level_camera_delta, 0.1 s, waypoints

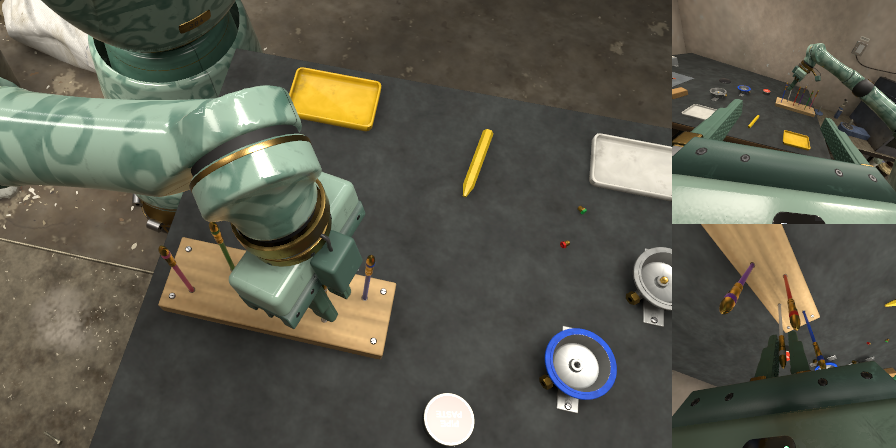R -3 517 154, 24 96 -15, 50 0 87, 14. L 151 386 624, -18 10 -98, -98 -6 18, 110. Camera 627, 0 92 40, 100 0 0

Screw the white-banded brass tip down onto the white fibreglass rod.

R499501501500464500500 L500500500500501500500
